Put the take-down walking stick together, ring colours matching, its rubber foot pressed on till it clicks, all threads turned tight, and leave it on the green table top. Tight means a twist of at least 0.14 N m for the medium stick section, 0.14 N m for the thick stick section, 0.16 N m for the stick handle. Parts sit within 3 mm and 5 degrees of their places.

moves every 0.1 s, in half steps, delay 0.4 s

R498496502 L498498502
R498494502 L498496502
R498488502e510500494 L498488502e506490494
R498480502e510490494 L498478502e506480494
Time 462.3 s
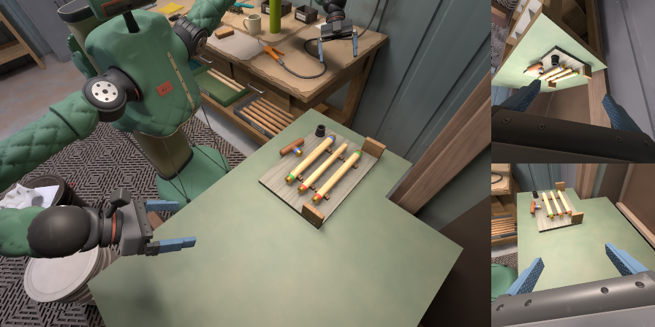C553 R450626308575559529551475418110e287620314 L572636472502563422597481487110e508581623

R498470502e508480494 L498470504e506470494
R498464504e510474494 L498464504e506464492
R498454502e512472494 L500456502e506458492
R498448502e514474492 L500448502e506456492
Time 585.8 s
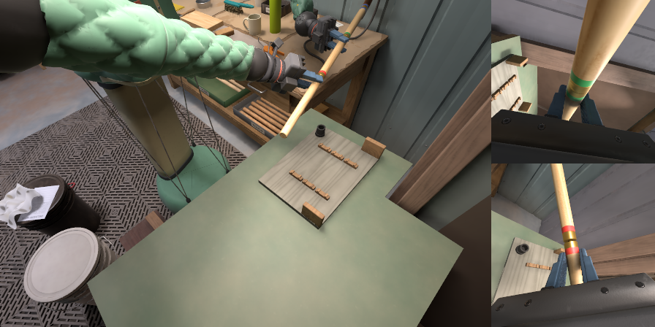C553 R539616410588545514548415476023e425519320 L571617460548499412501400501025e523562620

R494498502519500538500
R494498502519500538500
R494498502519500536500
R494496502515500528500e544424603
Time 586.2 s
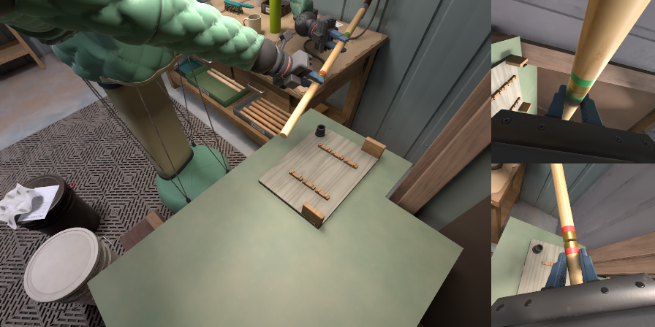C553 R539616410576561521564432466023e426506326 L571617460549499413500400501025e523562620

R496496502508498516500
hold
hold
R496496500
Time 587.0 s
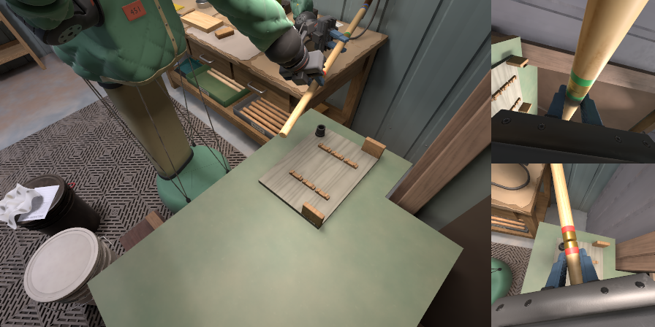C553 R538616410553578533582463455023e433480350 L571617460549499413501400501025e523562620

R496502506506500496500 L496486498508500494500
R496502506510500494500e495566436 L496476496512500492500
R496502502514498492500e490576428 L494470494514500492500
R496500502514498492500 L494468492514500492500
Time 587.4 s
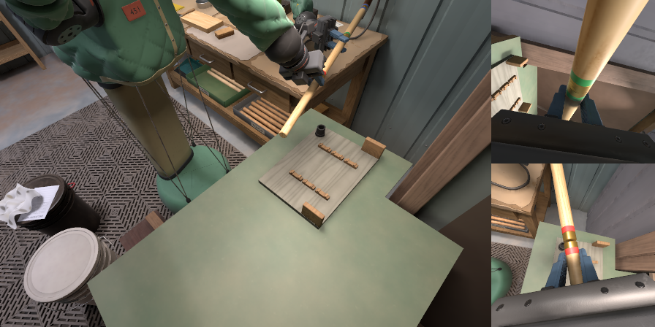C553 R538616410553578533582463456023e433479351 L571617460549499413501400501025e523562620

R498500506512498492500 L496468496512500492500
R498500508512498494500 L496472498512502492500
R498502510512498504500 L496482498508500494500
R498498506512496512500 L496490498
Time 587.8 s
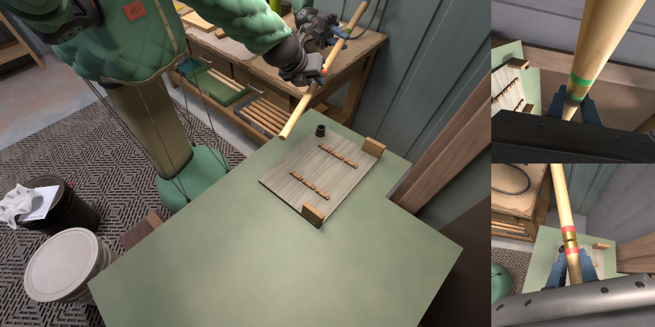C553 R538617411556574537580463453023e429489338 L571614460549503413497400495025e522560621

R498494506510496516500e548430587
R498494506510496520500e541456567
R494498504515494526500e537482545
R492498500517494530500e535498531
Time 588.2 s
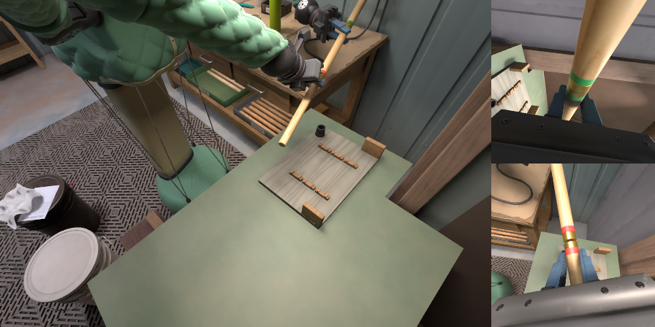C553 R538618411558569543579465450023e426499330 L571609460549507413493401488025e521557623

R492500500519494532500e534514519
R494498502517494532500e534518517 L494498494500502500500
R496496504513494532500e538520519 L494504498498502500500
R496496506511494534500e540522521 L494510500496502502500
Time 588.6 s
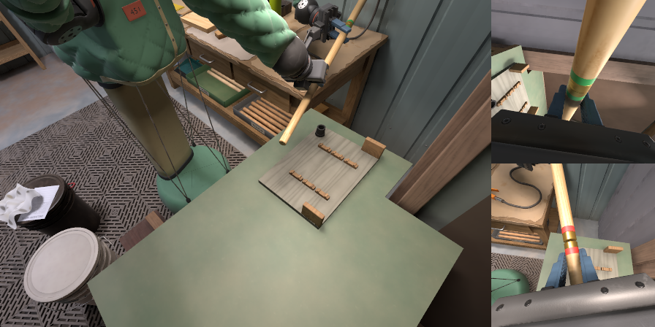C553 R538617412547573550584480450023e432487343 L571609461550506413493401489025e521557623

R496496504509496534500e542524521 L496510500494502502500
R494496504509496534500 L496510498494502502500
R494494502511496534500e542534517 L496510496496502502500
R494494502513498534500e540544507 L494510496496502502500
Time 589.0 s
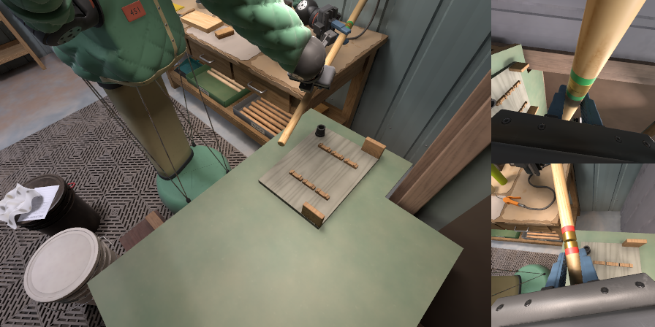C553 R537617411528575560587506451023e435488345 L571610460550506413493401489025e521558623

R496494502511498534500e538554497 L494512496496502502500
R496494504511498534500e538562491 L496510496496502502500
R496496504513498534500e536566489 L496510496496502502500
R496496504511500526500 L494508496
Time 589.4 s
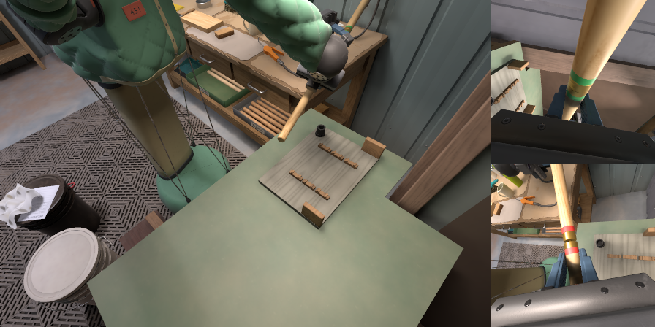C553 R537617412508575565584530454023e441489349 L571613460549503413497400495025e522560622

Re522538498 L494502496500502500500
hold
hold
R496496504502500498535
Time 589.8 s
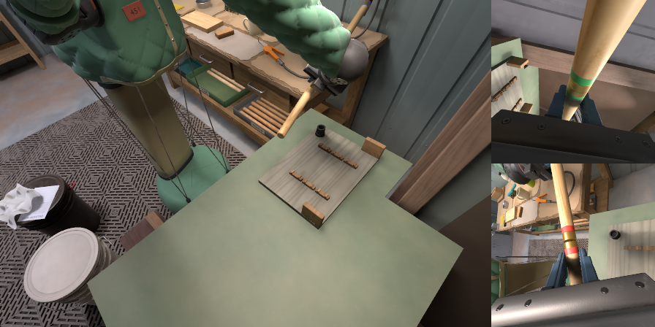C553 R537616411490570571574553458023e445497347 L571616460549500413500400499025e522562621

hold
L496496496502500498500
hold
hold
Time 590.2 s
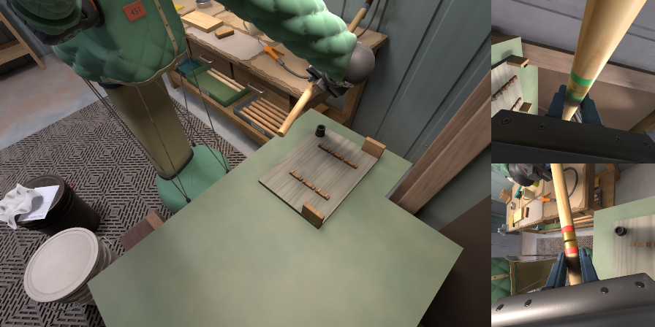C553 R536616412486568572570558459023e446500347 L571617460549500413501400500025e522562621

R488496484e500526482
R475496465502502500500e479546448
R463496437504504500500e452566415
R452494419506504498500e432576399
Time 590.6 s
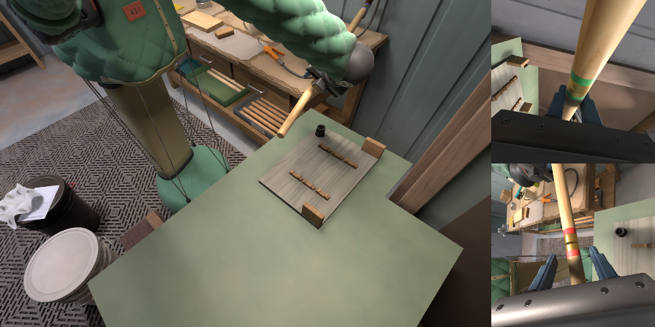C553 R537616412486568572571558459058e446500347 L571617460549500413500400500025e523562620

R446492407506504498500e418586396
R446492407504504498500e414590404
R448494413504506498500e414594416
R452494417506506496500e414594426
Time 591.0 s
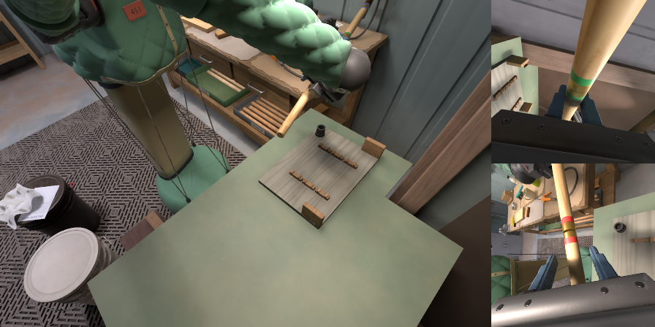C553 R533616406487567573570558459058e439505336 L571617460549500413500400500025e523562620

R459496433510508494500e429576446
R469496449516512492500e439560459
R479496470522518490500e449554469
R488498482526520487500
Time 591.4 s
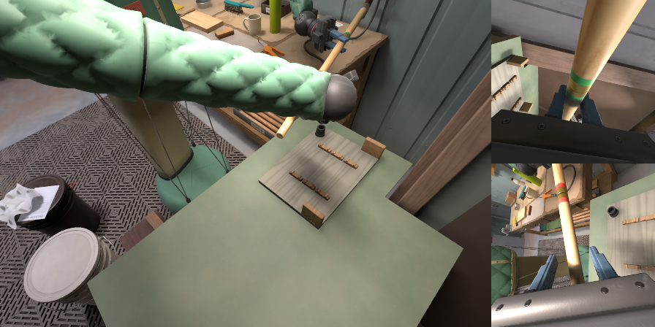C553 R522615386491565576570558458058e417521314 L571617460549500413500400500025e522562621

R492498488526522483500
R492496490526522483500
R492496490526522483500
R492496490528522483500
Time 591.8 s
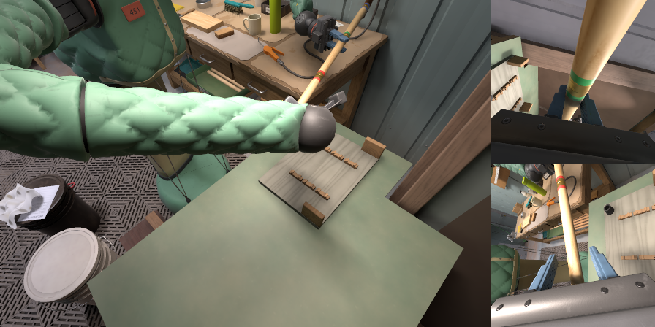C553 R516615375502557582569559458058e400533304 L571617460549500413500400500025e522562621

R492496488528522485500
R492496486528522485500e458568489
R492494488526522483500e460566493
R490496486526524483500e458568495
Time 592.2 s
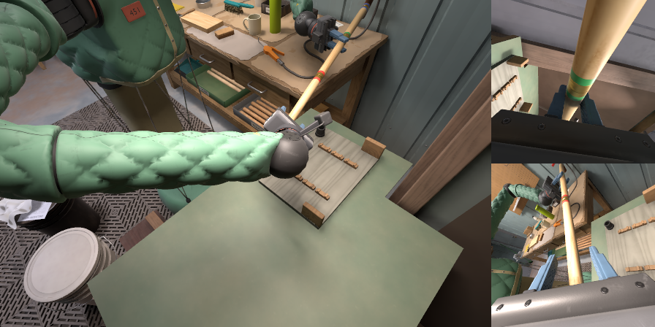C553 R515615373521539590570558458058e387546298 L571617460549500413500400500025e522562621

R490496486524520485500
R492496488520516488500
R494498494501510468500
R496498498473502437500e494550504
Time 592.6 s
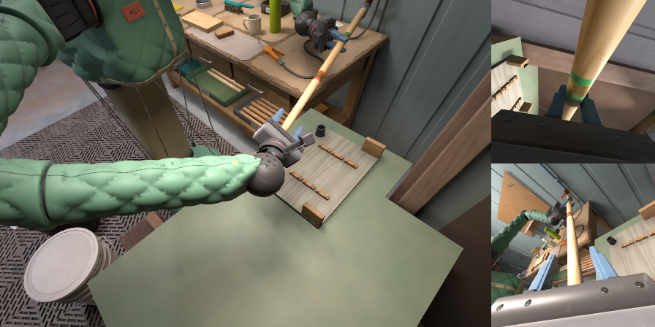C553 R514614371538519590570559458058e376559296 L571617460549500413500400500025e522562621

R498498500454498415500
R498496500448498409500e498546506
R496498500446498407500
R496496500446498407500
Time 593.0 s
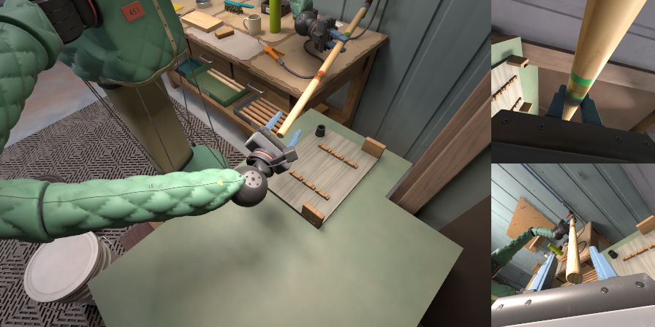C553 R513614368550503587573553456058e367571295 L571617460549500413500400500025e522562621

R496498500448496407500e504552510
R498496500448496407500
R498498500460498431500
R498500500481500468500
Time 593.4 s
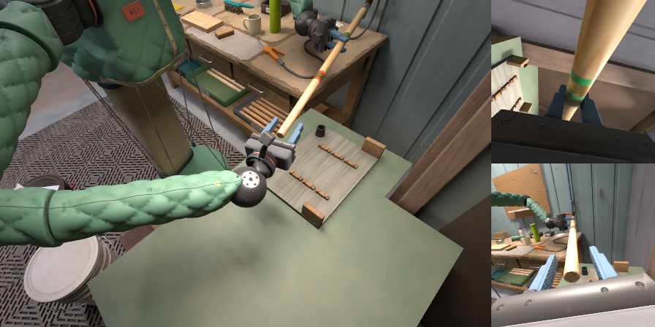C553 R513614368550502586585481451058e364580296 L571617460549500413500400500025e522562621

R498496500496500492500
hold
R496498500500500500482
R496500500502502500500e510498500
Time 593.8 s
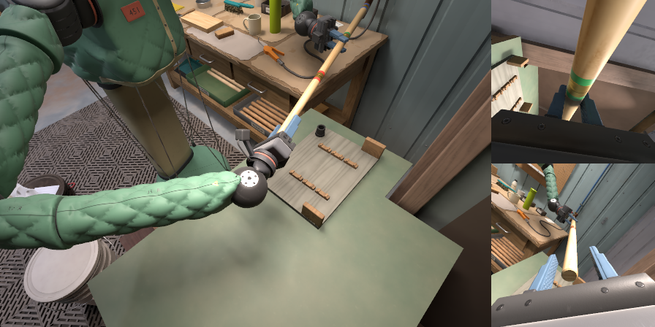C553 R513614368550502587555422470058e362589298 L571617460549500413500400500025e522562621

R494500500e506500500
R494498500502502498500
hold
hold
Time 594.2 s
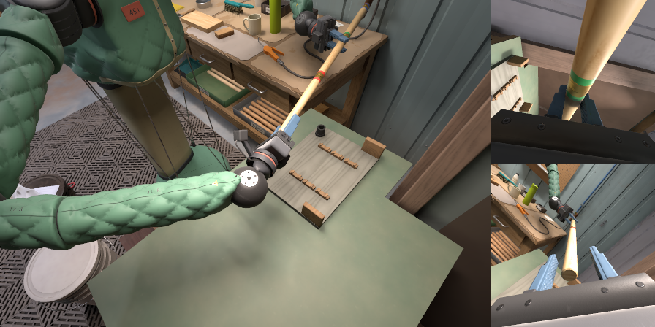C553 R513614368550502587552419472058e362590298 L571617460549500413500400500025e522562621

R498498500500500500460
R498498500
hold
hold
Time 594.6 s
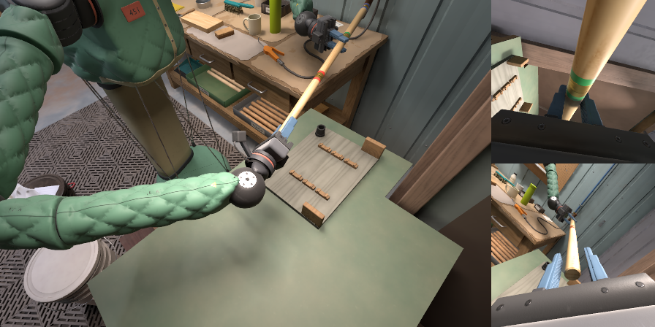C553 R512614369551501586551419470040e362590298 L571617460549500413500400500025e522562621

hold
R496496500515502524500
R496496500537502561500
R498496500552502585500e522464494
